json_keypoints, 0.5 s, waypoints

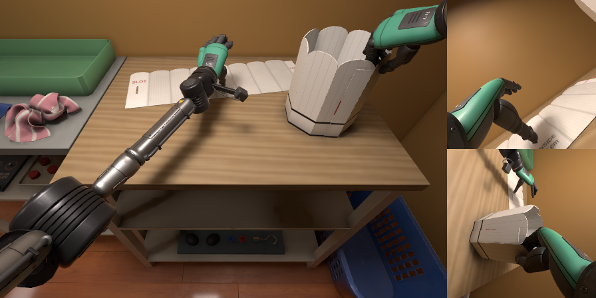R 613 -329 983, 41 -34 -85, 62 79 -2, 0, tips 16 41 124, 20 54 125, 4 52 125, -12 49 121, -28 50 109. L 810 -8 890, 78 -21 -59, -57 15 -81, 96, tips 15 12 123, 21 -106 124, 4 -106 125, -13 -107 122, -28 -104 102. Base. Head 0 36. Camera 180 0 1214, 66 0 -75, 0 -100 0
{"right": {"points": [563.9, -288.4, 1084.9, 606.4, -337.0, 983.3, 618.8, -321.3, 982.9], "thumb": [15.6, 41.4, 123.5], "index": [20.2, 53.6, 125.1], "middle": [3.7, 51.7, 124.6], "ring": [-12.1, 49.4, 121.4], "little": [-27.7, 50.3, 109.4]}, "left": {"points": [716.4, 18.0, 960.7, 776.7, 0.9, 843.0, 843.0, -16.2, 936.7], "thumb": [15.0, 12.0, 123.1], "index": [21.1, -105.7, 124.2], "middle": [4.0, -106.2, 125.3], "ring": [-12.5, -106.9, 121.5], "little": [-28.1, -104.4, 102.2]}, "base": [0.0, 0.0, 0.000], "head": [-0.001, 0.628]}

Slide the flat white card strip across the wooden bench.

{"right": {"points": [563.5, -288.5, 1106.4, 606.1, -337.2, 1004.8, 618.4, -321.4, 1004.4], "thumb": [16.6, 56.8, 116.8], "index": [19.8, 43.5, 121.1], "middle": [4.1, 48.0, 122.9], "ring": [-11.8, 47.7, 120.7]}, "base": [-0.2, 0.1, 0.000]}
